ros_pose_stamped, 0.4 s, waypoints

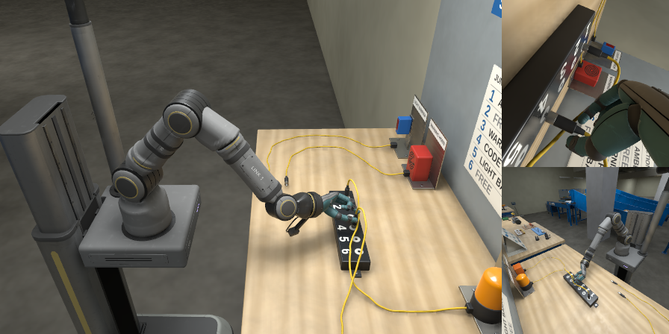R 624 -27 76, 87 -24 -42, 32 94 12, 10, tips 12 23 104, 13 55 105, 5 37 62. Base. Camera 416 -850 773, -6 83 -55, 100 4 -4
pose: {position: {x: 0.6237, y: -0.0267, z: 0.0756}, orientation: {x: 0.169, y: 0.826, z: -0.035, w: 0.536}}
gripper: {position: 0.0103}
thumb: {thumb_x: 0.0122, thumb_y: 0.0232, thumb_z: 0.1039}
index: {index_x: 0.0131, index_y: 0.0552, index_z: 0.1049}
middle: {middle_x: 0.0052, middle_y: 0.0370, middle_z: 0.0615}
base: {forward: 0.0000, left: 0.0000, turn_left: 0.000}

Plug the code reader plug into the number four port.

pose: {position: {x: 0.6235, y: -0.0267, z: 0.0789}, orientation: {x: 0.169, y: 0.826, z: -0.035, w: 0.537}}
gripper: {position: 0.0108}
thumb: {thumb_x: 0.0123, thumb_y: 0.0237, thumb_z: 0.1040}
index: {index_x: 0.0130, index_y: 0.0558, index_z: 0.1049}
middle: {middle_x: 0.0052, middle_y: 0.0370, middle_z: 0.0623}
base: {forward: -0.0002, left: -0.0001, turn_left: 0.000}
